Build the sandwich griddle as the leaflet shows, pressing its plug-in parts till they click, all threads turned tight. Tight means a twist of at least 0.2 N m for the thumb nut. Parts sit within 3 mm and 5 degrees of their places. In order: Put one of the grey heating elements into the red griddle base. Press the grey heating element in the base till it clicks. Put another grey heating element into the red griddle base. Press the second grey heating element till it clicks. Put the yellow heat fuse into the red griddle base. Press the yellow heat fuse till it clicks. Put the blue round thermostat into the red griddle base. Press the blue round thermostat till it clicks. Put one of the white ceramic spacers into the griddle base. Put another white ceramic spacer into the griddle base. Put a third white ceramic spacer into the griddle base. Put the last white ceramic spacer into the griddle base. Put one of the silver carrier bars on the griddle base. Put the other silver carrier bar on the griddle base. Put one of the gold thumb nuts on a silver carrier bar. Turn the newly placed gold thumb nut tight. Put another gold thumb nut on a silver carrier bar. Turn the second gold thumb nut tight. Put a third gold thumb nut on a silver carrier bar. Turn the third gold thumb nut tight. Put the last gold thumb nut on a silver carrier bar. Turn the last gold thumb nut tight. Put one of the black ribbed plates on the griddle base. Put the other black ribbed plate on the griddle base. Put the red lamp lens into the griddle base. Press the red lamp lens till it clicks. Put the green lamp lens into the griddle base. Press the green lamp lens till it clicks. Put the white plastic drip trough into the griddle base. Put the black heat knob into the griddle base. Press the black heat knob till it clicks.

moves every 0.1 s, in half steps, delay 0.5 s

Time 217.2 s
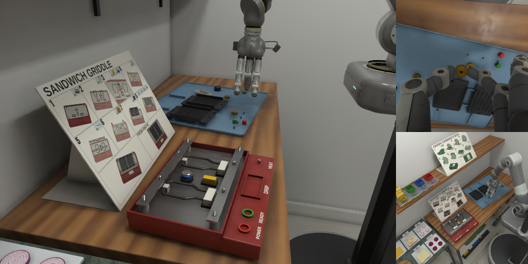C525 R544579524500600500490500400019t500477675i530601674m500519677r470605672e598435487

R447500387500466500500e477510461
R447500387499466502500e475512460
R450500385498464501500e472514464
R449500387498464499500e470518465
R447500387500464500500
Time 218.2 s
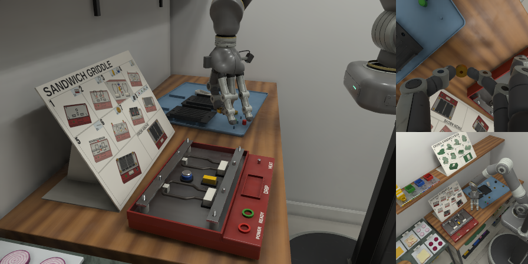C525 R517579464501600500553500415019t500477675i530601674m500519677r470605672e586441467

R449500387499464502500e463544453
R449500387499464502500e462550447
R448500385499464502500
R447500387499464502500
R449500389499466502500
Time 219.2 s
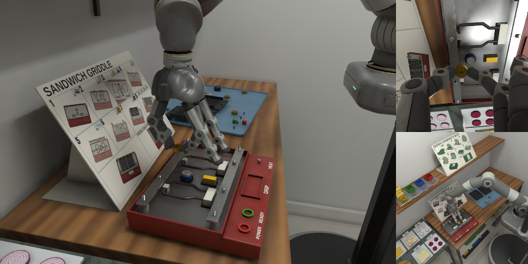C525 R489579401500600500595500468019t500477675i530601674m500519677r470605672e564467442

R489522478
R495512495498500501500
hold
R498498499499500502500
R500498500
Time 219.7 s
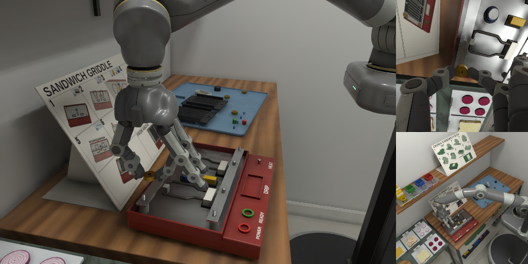C525 R478582376501600500600499492019t500477675i530601674m500519677r470605672e558491428

hold
R499500502
R499504502
R500510500
R500512500
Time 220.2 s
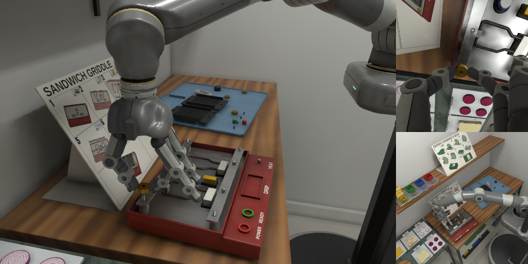C525 R477585375500600500600500493019t500477675i530601674m500519677r470605672e558492428

R500514500
R500514500
R500512500
hold
hold
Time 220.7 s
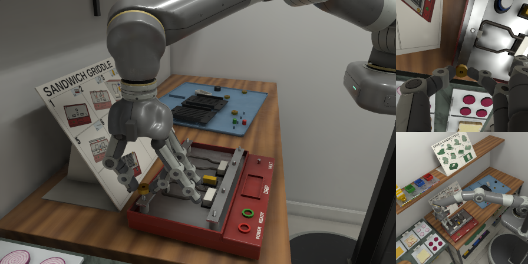C525 R477586375500600500600500493019t500477675i530601674m500519677r470605672e557493428

R502500501500542500500
R502500501500586500500
R500500500500600500500
R500500500498600499500
R500500500498602499500t500510497m500486495
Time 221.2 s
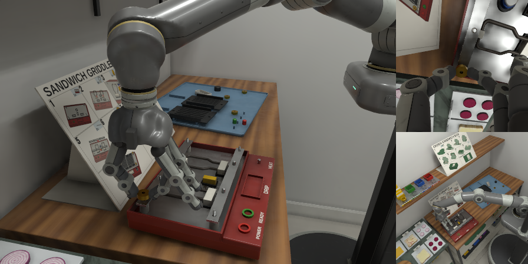C525 R477589375500600500600500493019t500477675i530601674m500519677r470605672e557494427

R500500500501600498500
R500500500501600498500
R500500500500600500500
R500500500500602500500
R500500500500602500500
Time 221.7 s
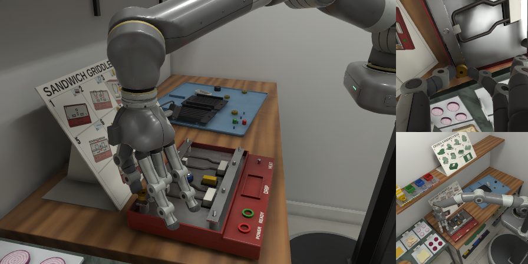C525 R477589374500600499564500423019t500477675i530601674m500519677r470605672e559494425

R500500500500600500500
R500500500500600500500t500507498i500505497m500489496r500502499
R500500500498600499500t500502499i500502499m500496499r500501500e509502482
R499500502498594499500t500499500i500501500m500501500
R500500500500558500500t500498500i500499500m500502500
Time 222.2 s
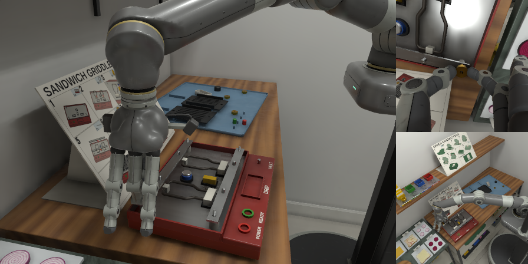C525 R477589374500600500463500407019t500477675i530601674m500519677r470605672e560495422

R499500502500514500500t500497500m500503500
R500498500500462500500t500496500i500498502m500503500
R500498500500420500500i500503499m500504500r500505497
R499498502500404500500i500513492r500508495
R499498502500402500500i500519487r500513490
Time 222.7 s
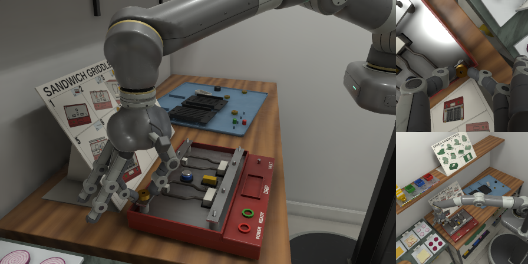C525 R477589374500600499407500462021t500476675i530602674m500521678r470606672e562495418

R500496500499402502500i500514490m500501500r500508494
R500496500499404502500r500506495
R501498502500402500500i500506495r500512490
R499500502500402500500i500505495
R500500500500402500500i500505495r500509492
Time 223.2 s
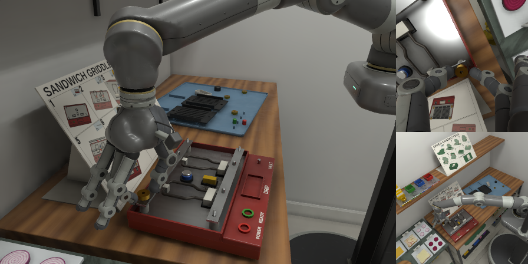C525 R477588375500600500441500419030t500472675i530609670m500525678r470610669e561495421

R502500501502402501500i500504496
R502500501502404501500i500503497r500502498
R500500500500404500500t500503500i500505496m500497500
R500502500500404500500t500509500m500496500
R499502502500410500500t500504500m500496500r500503497
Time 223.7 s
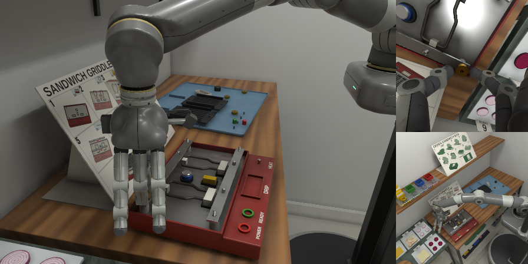C525 R477588375500600499531499405031t500472675i530621661m500526678r470623659e559494424

R499500502500444500500t500504500m500496500
Rt500498500m500499500
R502500499500500500500t500503499i500501499m500495498r500502498
R502500499500510500500t500507498i500497502m500489496r500499501
R500500500500544500500t500511497i500493506m500485495r500495504
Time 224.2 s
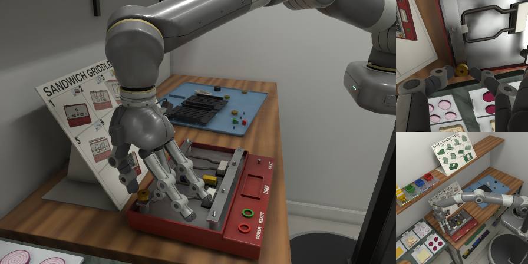C525 R477588375500600500597500476022t500477675i530622659m500523678r470622659e557495427

R500498500500582500500i500492506r500493506
R500498500500598500500t500510497i500494505m500486495r500492506
R500500500498600499500i500495504r500493505
R500500500498600499500i500493505r500495503
R500498500500598500500i500496502
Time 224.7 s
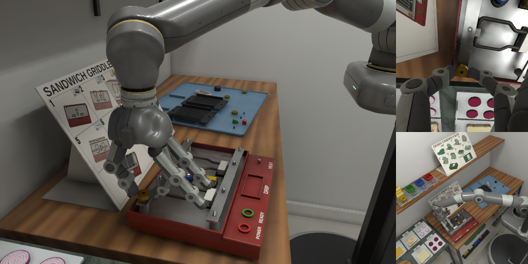C525 R477588375500600500597500476020t500477675i530619662m500520677r470620662e557495427

R500500500500598500500
R500500500500600500500
R500498500500600500500
R500500500500598500500
R499500502500598500500
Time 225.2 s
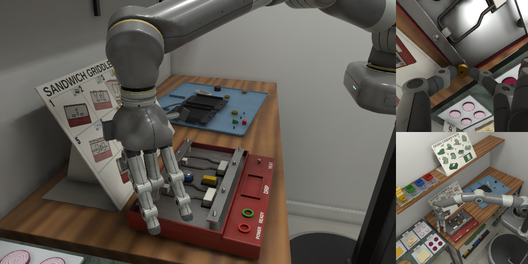C525 R477588375500600499539499408018t500479675i530608670m500520677r470605672e559494424

R499500502498600499500t500507498i500505497m500489497r500505497
R499500502498600499500t500502499i500502499m500496499r500502499e508502484
R499498502500592500500t500499500i500501500m500501500r500499500
R500500500500556500500t500498500i500499501m500502500r500499501
Rt500497500m500503500
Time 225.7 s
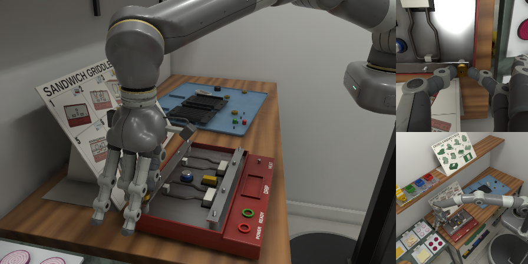C525 R477588374500600500448500415018t500479675i530602674m500520677r470602674e561494421

R500500500500502500500t500496500m500504500
Rt500496500i500504498m500502500r500503498
Ri500513492m500502500r500511493
R502500501500492500500t500498500i500510493r500515489
R502498501500456500500i500513490r500515489
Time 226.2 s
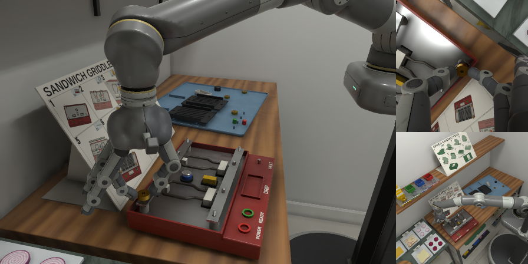C525 R477588375500600500404500471022t500477676i530604673m500522678r470603673e563495418

R500498500500420500500t500499500i500508494m500501500r500510492
R499498502500404500500i500509493r500507494
R499500502500400500500i500505496
R500498500500400500500i500505496
R500498500500400500500i500505496
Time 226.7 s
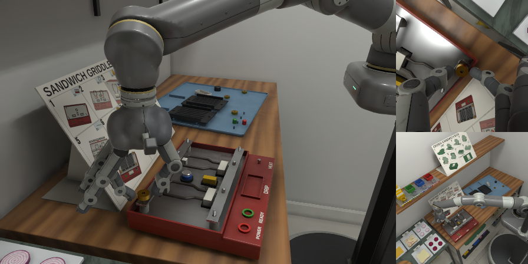C525 R477588375500600500406500465030t500472676i530610669m500526678r470615665e562494418

R500498500500400500500i500505496r500501499
R500500500500400500500i500505495
R499502502500402500500i500504496
R502502501500402500500i500504496
R502500501499402502500i500503497
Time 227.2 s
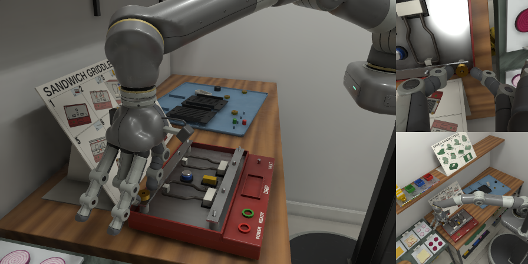C525 R477588375500600500472500404031t500472676i530618663m500526678r470624658e560494422

R500500500499400502500t500504500i500505496m500496500
R500500500500400500500
R499502502500408500500t500504500m500496500
R500500500500444500500t500504500m500495500
R500498500t500504500
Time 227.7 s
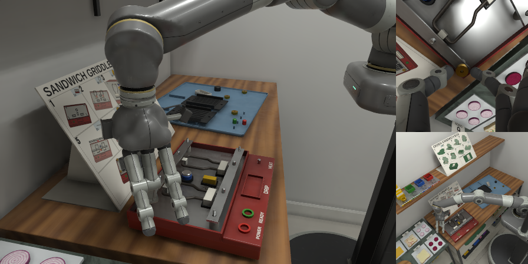C525 R477588375500600499562499422031t500472676i530620661m500526678r470625657e558494426

Rt500501500m500499500
R500500500500510500500t500504498i500500499m500494497r500497502
R500500500500544500500t500508497i500496503m500487495r500493506
R500500500500582500500t500510496i500493506m500484494r500492506
R500498500500598500500i500493505r500492506
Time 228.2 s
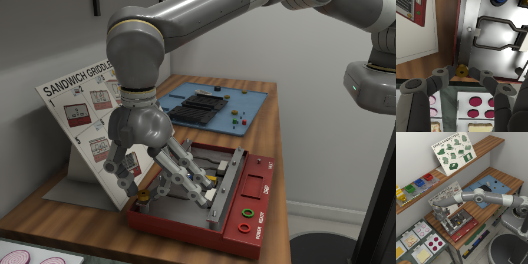C525 R477588375500600499599500483022t500476676i530623659m500522678r470625657e557495427

R500498500500598500500i500495504m500485495r500492506
R500498500500598500500t500509497i500495503r500492505
R500498500500600500500i500494504r500492505
R499498502500600500500i500495503r500492505
R499498502500600500500i500494503r500492505
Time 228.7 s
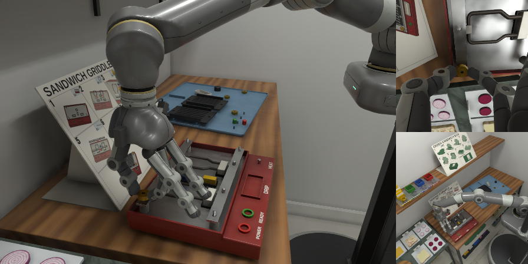C525 R477588375500600500577500436018t500478675i530614666m500520677r470616664e558494426

R499500502500598500500i500495503r500492505
R499500502500598500500i500495503r500491504e510500484
R499498502500598500500i500495503r500493503
R499498502500598500500t500506498i500498501m500489496r500497501
R499500502498600499500t500502499i500501499m500496499r500503499
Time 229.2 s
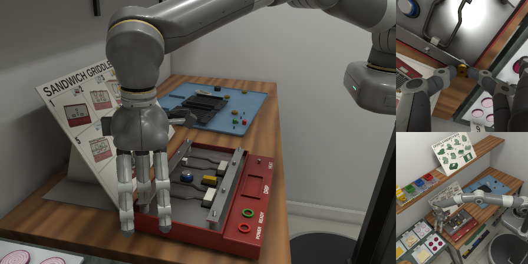C525 R477588374500600500502500400018t500478675i530607671m500520678r470605671e560494423

R501500502498594499500t500499500i500503498m500501500r500505498
R502498501500558500500t500498500m500502500
R500498500500514500500t500497500m500503500
R500500500500460500500t500496500m500503500
R500500500500418500500i500504498m500503500r500505498
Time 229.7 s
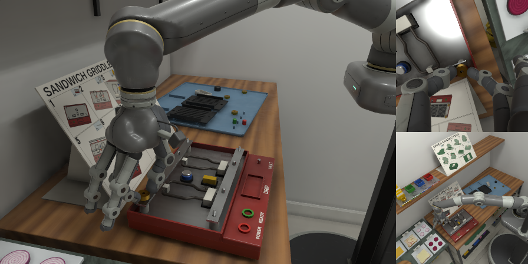C525 R477588374500600500420500440018t500478675i530600674m500520678r470596675e562495419

R500498500500402500500t500497500i500513492m500503500r500514492
R502498501500400500500i500515490r500516489
R502498501500400500500i500512491r500513491
R499498502500400500500t500499501i500508493r500511491
R500500500500400500500i500507494r500508494
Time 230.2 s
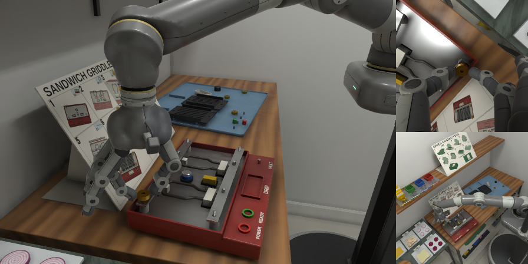C525 R477588375500600499418500443027t500474675i530604672m500524678r470602673e561494420

R500500500499400502500
R500500500499400502500i500503497r500504496
R500500500500400500500r500502498
R499502502502400501500
R500502500502400501500t500505500m500496500
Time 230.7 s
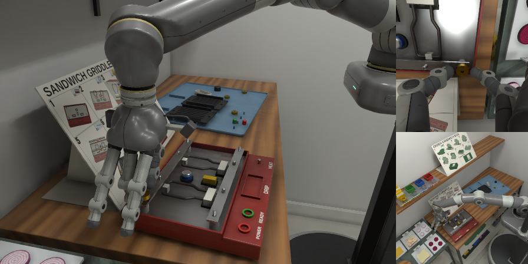C525 R477588375500600499499499400031t500472676i530621660m500526678r470621661e559494423

R502500501500402500500t500506500m500495500
R499500502500408500500t500506500m500495500
R499500502500444500500t500506500m500495500
Rt500502500m500499500
Rt500504498i500499502m500493497r500498502
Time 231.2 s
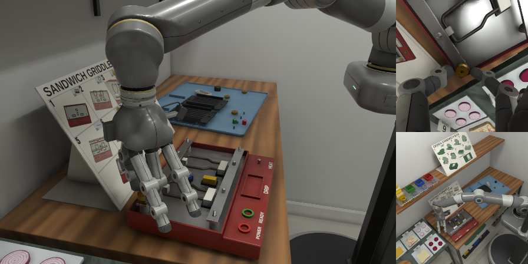C525 R477588375500600500576500435031t500472676i530624657m500526678r470624657e558494426

R500500500500510500500t500508496i500495504m500488495r500493506
R500500500500544500500t500511496i500493506m500484494r500493506
R500500500500580500500i500492506r500492506
R500498500500596500500i500492506r500492506
R500498500500600500500i500492506r500492506
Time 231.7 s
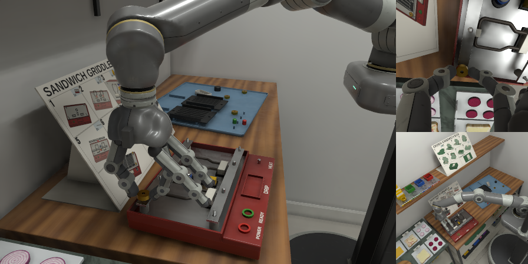C525 R477588375500600500599500483021t500477676i530624657m500521678r470624657e557495428

R500500500500600500500i500492505r500492505e510498486
R500498500500600500500i500492505r500492505
R500498500500600500500i500492505r500492505
R500500500500598500500i500492505r500492505
R500498500500598500500i500492504m500485495
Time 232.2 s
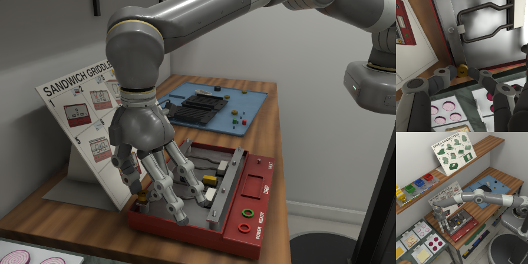C525 R477588375500600500571500430018t500479676i530614665m500520677r470614666e558494425

R499500502500600500500i500492504
R499500502500598500500
R499498502500598500500t500508497m500488496
R499500502500600500500t500503499i500501499m500496499
R499500502500592500500t500499500i500503498m500501500r500501500
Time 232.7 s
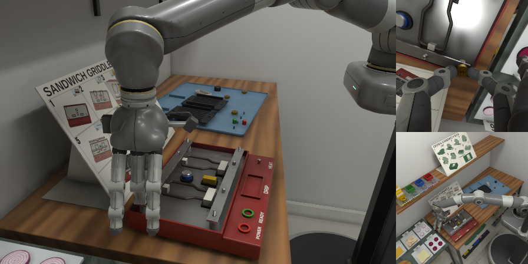C525 R477588375500600500484500401018t500478676i530602673m500520677r470601674e560495422

R499498502500556500500t500498500m500502500
R500500500500520500500t500496500m500503500
Rt500496500m500504500r500499500
Rt500496500m500503500
Rt500497500i500511494m500502500r500509494
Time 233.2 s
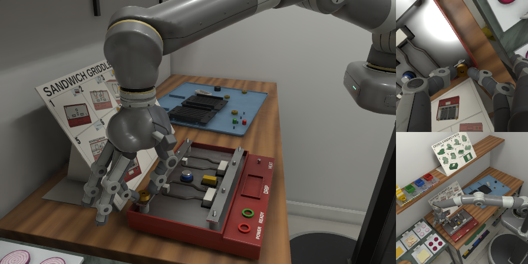C525 R477588374500600500410500456019t500478676i530596675m500521678r470599675e562495419

Ri500515491r500514491
R502498501498476499500i500520487m500501500r500515490
R502498501498436499500t500499500i500515489r500514489
R499498502499408502500i500510492r500512491
R500498500499402502500i500505496r500509493
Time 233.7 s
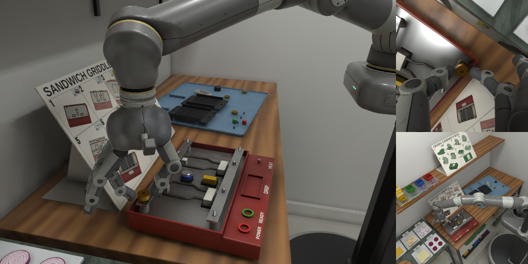C525 R477588375500600500404500471029t500473676i530599674m500525678r470600675e562495419

R500498500500400500500i500503498e497502505
R499500502502400501500
R500500500500400500500
R500498500500400500500
R500498500500402500500
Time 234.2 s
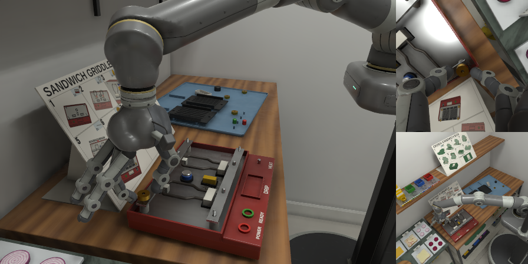C525 R477588374500600499438499422031t500472676i530623658m500526678r470624658e561494421

R500500500500402500500
R500502500500400500500
R499502502499400502500
R500500500499402502500t500505500m500495500
R502500499500402500500
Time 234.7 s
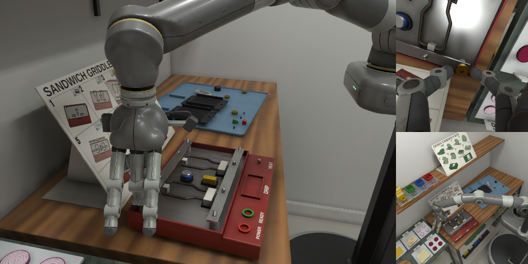C525 R477588375500600500520500402031t500471676i530624657m500526678r470625657e559494424

R500500500500424500500t500505500m500495500
R499500502500464500500t500505500m500495500
R500498500500494500500t500501500m500499500
Rt500504498i500498502m500493497r500499501
R500500500500526500500t500508497i500494505m500487495r500495504
